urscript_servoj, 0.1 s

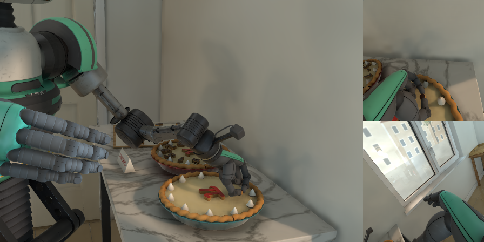R joints -10 43 41 134 -96 61 -124, 420 -285 327, 35 85 -39, 93 -35 7, 96, tips 15 -12 123, 21 106 124, 4 106 125, -13 107 122, -28 104 102. L joints 35 22 -39 98 -6 -104 112, 553 198 51, 36 -10 -93, -24 -97 1, 3, tips 18 -34 106, 19 -58 108, 6 -45 64, -10 -43 56, -22 -41 51. Torso joints 307. Base. Camera 704 -653 473, -34 90 -27, 93 36 3
servoj([-0.1744, 0.7447, 0.7239, 2.3366, -1.6689, 1.0690, -2.1606]) # right
rq_move(0) # right
set_thumb([0.015, -0.012, 0.123]) # right
set_index([0.021, 0.106, 0.124]) # right
set_middle([0.004, 0.106, 0.125]) # right
set_ring([-0.013, 0.107, 0.122]) # right
set_little([-0.028, 0.104, 0.102]) # right
servoj([0.6183, 0.3917, -0.6742, 1.7145, -0.0966, -1.8228, 1.9517]) # left
rq_move(248) # left
set_thumb([0.018, -0.034, 0.106]) # left
set_index([0.019, -0.058, 0.108]) # left
set_middle([0.006, -0.045, 0.064]) # left
set_ring([-0.010, -0.043, 0.056]) # left
set_little([-0.022, -0.041, 0.051]) # left
set_torso([0.307])
set_base([0.000, 0.000, 0.0000])

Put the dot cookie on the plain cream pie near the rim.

servoj([0.6088, 0.3934, -0.6756, 1.7110, -0.1001, -1.8122, 1.9572]) # left
rq_move(255) # left
set_thumb([0.018, -0.037, 0.104]) # left
set_index([0.019, -0.054, 0.106]) # left
set_ring([-0.010, -0.042, 0.057]) # left
set_base([0.000, 0.000, -0.0001])
